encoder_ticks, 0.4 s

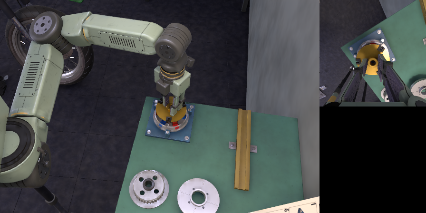R joints -79 105 72 111 69 101 -75, 624 153 952, 0 0 -100, 63 -77 0, 26. Torso joints 596. Base. Camera 509 -369 1694, 9 57 -82, 99 -17 -1
1144,3240,2865,3314,2836,3198,1191,26,596,0,0,2048

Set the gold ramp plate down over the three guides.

1142,3233,2873,3321,2844,3191,1188,21,596,0,0,2048
